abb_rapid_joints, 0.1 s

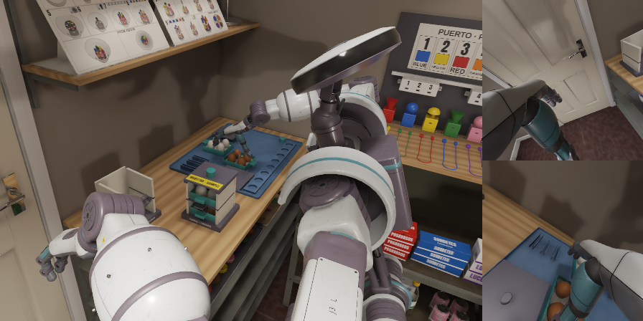R joints 123 101 -118 117 53 -44 46, 538 -592 98, 1 0 -100, 97 -22 1, 119, tips 21 -37 137, 30 153 137, 5 154 139. L joints 82 95 -52 133 70 -65 45, 547 417 304, 1 0 -100, -100 -1 -1, 119, tips 22 14 152, 30 -130 154, 6 -130 154. Torso joints 471. Base. Camera 99 837 931, 23 -83 -51, -95 -29 5
T_ROB_R: MoveAbsJ [122.9,100.9,-118.0,117.3,52.5,-43.7,46.0], vmax, fine, tool0;
T_ROB_R: g_MoveTo 119.0;
T_ROB_R: Set_thumb [21.4,-37.2,136.9];
T_ROB_R: Set_index [29.6,152.9,137.4];
T_ROB_R: Set_middle [5.3,153.7,138.5];
T_ROB_L: MoveAbsJ [82.3,94.6,-52.1,133.2,70.4,-64.7,45.1], vmax, fine, tool0;
T_ROB_L: g_MoveTo 119.0;
T_ROB_L: Set_thumb [21.5,13.6,151.9];
T_ROB_L: Set_index [29.9,-129.6,153.6];
T_ROB_L: Set_middle [5.8,-130.2,154.5];
Set_torso [470.7];
Set_base [0.0,0.0,0.0];

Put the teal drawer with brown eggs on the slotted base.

T_ROB_R: MoveAbsJ [122.1,104.2,-118.1,115.1,55.5,-40.7,39.8], vmax, fine, tool0;
T_ROB_R: Set_thumb [21.2,-37.5,136.1];
T_ROB_R: Set_index [29.5,152.9,137.4];
T_ROB_R: Set_middle [5.3,153.7,138.6];
T_ROB_L: MoveAbsJ [82.2,94.5,-52.2,133.1,70.2,-64.7,45.1], vmax, fine, tool0;
Set_torso [471.5];
Set_base [0.0,0.1,0.0];
